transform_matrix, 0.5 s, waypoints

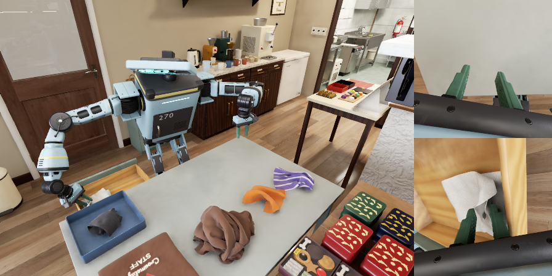R 226 -586 717, -8 53 -84, 14 -83 -54, 24. L 448 270 989, 0 0 -100, -10 -99 0, 44. Base. Camera 1312 -495 1649, -73 45 -51, 52 85 0
right matrix: 0.986 0.142 -0.085 0.226 0.165 -0.831 0.531 -0.586 0.005 -0.537 -0.843 0.717; gripper: 0.024
left matrix: 0.995 -0.102 -0.003 0.448 -0.102 -0.995 0.005 0.270 -0.003 -0.004 -1.000 0.989; gripper: 0.044
base: 0.000 0.000 0.000

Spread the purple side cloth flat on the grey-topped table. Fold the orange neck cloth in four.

right matrix: 0.986 0.154 -0.057 0.230 0.164 -0.915 0.369 -0.609 0.004 -0.374 -0.928 0.784; gripper: 0.027
left matrix: 0.995 -0.102 -0.002 0.448 -0.102 -0.995 0.005 0.270 -0.003 -0.004 -1.000 0.989
